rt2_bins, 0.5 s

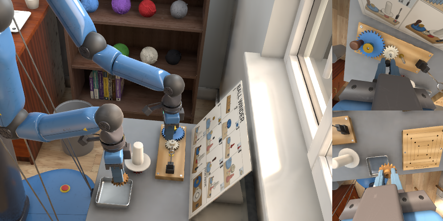R 386 -303 166, 10 -3 -99, 0 -100 3, 21. L 544 -32 79, -1 0 -100, 12 -99 0, 15. Base. Camera 466 -1114 1124, 4 76 -65, 100 -1 6

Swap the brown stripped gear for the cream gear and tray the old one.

0 128 128 128 128 128 128 255 139 125 124 128 128 128 255 128 128 128
